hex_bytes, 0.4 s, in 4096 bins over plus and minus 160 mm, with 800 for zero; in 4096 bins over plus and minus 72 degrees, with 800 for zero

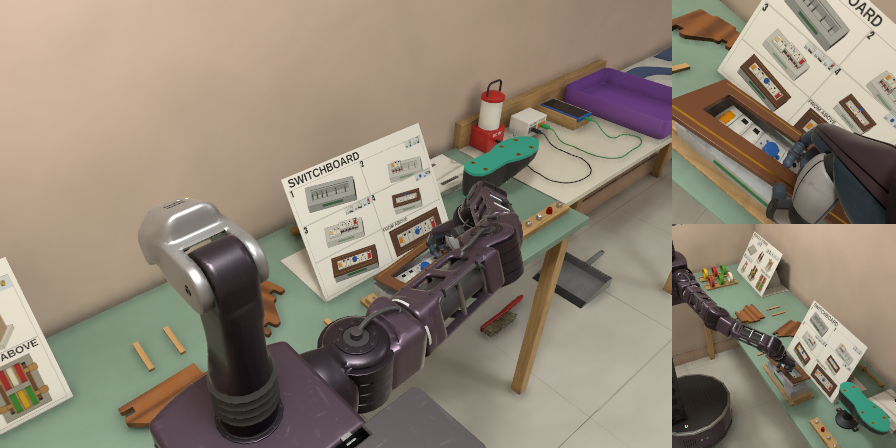R 222 834 963, 5 98 -18, -63 17 76, 11, tips 13 23 91, 15 56 92, 5 38 52, -8 36 47, -18 35 43. Base. Camera 1713, -1 60 80, 100 2 0

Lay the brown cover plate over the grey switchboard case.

7E682B8ED800800800FFF800800800800800800800800800800800800800800800800800800
